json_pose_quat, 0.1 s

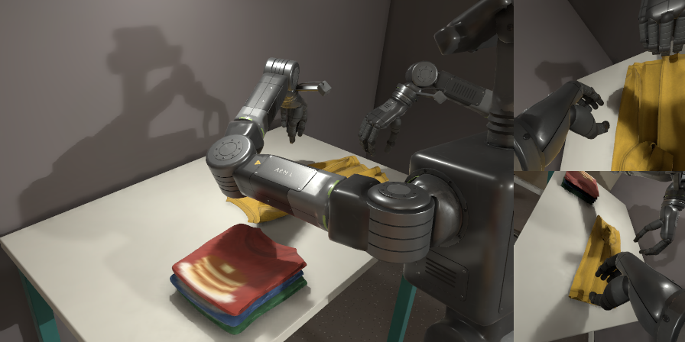R 475 -180 96, 0 0 -100, 16 99 0, 34, tips 15 22 124, 21 71 125, 4 71 125, -13 72 122, -28 73 109. L 607 10 127, 0 0 -100, -61 79 0, 34, tips 15 -22 125, 21 -71 126, 4 -71 125, -12 -72 122, -28 -74 109. Base. Camera -300 686 629, 75 -46 -48, -51 -86 3
{"right": {"position": [0.475, -0.180, 0.096], "rotation": [0.002, -0.079, -0.997, 0.000], "gripper": 0.034, "thumb": [0.015, 0.022, 0.124], "index": [0.021, 0.071, 0.125], "middle": [0.004, 0.071, 0.125], "ring": [-0.013, 0.072, 0.122], "little": [-0.028, 0.073, 0.109]}, "left": {"position": [0.607, 0.010, 0.127], "rotation": [0.001, 0.323, -0.947, 0.000], "gripper": 0.034, "thumb": [0.015, -0.022, 0.125], "index": [0.021, -0.071, 0.126], "middle": [0.004, -0.071, 0.125], "ring": [-0.012, -0.072, 0.122], "little": [-0.028, -0.074, 0.109]}, "base": [0.000, 0.000, 0.000]}

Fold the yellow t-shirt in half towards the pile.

{"right": {"position": [0.474, -0.179, 0.092], "rotation": [0.002, -0.075, -0.997, 0.000], "thumb": [0.015, 0.022, 0.125], "middle": [0.004, 0.072, 0.125], "ring": [-0.012, 0.072, 0.122]}, "left": {"position": [0.604, -0.025, 0.122], "rotation": [0.001, 0.268, -0.963, 0.001], "thumb": [0.014, -0.022, 0.125], "ring": [-0.013, -0.072, 0.122], "little": [-0.027, -0.073, 0.110]}}
